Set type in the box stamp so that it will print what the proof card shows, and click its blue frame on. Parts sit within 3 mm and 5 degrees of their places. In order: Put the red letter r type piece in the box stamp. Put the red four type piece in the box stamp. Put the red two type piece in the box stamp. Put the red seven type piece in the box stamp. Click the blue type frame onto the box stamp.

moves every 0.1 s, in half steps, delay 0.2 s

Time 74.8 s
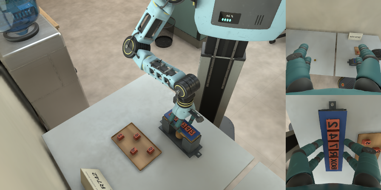C549 R526695375500600499421499439044t518470630i519530631m481531631r481470630e482644437 L593585331441561447432499574112t519566631i519434631m481434631r481566631e686597370

Rt500514497i500478494m500479495r500521495
R498528500t500515497i500476493m500477494r500522494
R498518500
R498506502m500476494
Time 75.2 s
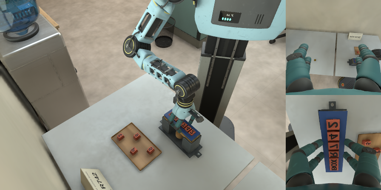C549 R526695375500600498421499439044t518471630i519531630m481531630r481471630e482644437 L593585331441560447432499574112t519566631i519434631m481434631r481566631e686597370

R498498502i500475493r500523494
R498492502
R500488502
R500486502
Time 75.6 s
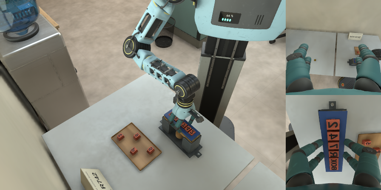C549 R526694374500600499421500439044t518470630i519530630m481530630r481470630e482645437 L593585330441561447432499574112t519566631i519434631m481434631r481566631e685597370

hold
Ri500477494m500478494
hold
hold
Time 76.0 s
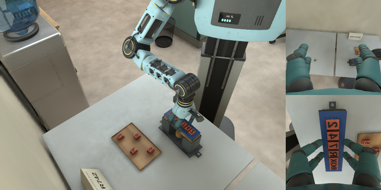C549 R526693374500600500421500439044t518470630i519530630m481530631r481470630e482644437 L593585330441561447432499574112t519566631i519434631m481434631r481566631e686597370

R500500502r500522494
R500504502
hold
R500504502t501514497i500478495m500479495r500521495
hold
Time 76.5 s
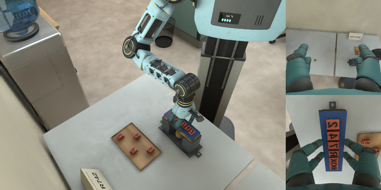C549 R526694374500600500421500439044t518470630i519530630m481531631r481470630e482644437 L593585330441561447432499574112t519566631i519434631m481434631r481566631e686597370

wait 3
Rt500510498i500484496m500485496r500515496
Rt500503499i500494499m500495499r500505499
Rt500499500i500501500m500501500r500499500
Rt500497500i500503500m500503500r500497500
Rt500495500i500505500m500505500r500495500
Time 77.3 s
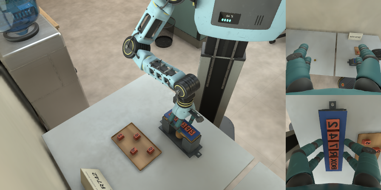C549 R526694375500600500421500439047t519469630i519532631m481532631r481469631e482644437 L593585330441561447432499574112t519566631i519434631m481434631r481566631e686597370

Rt500485500i500515500m500515500r500485500
Rt500487501i500512500m500512500r500487500
Rt500492501r500491500
Rr500497500
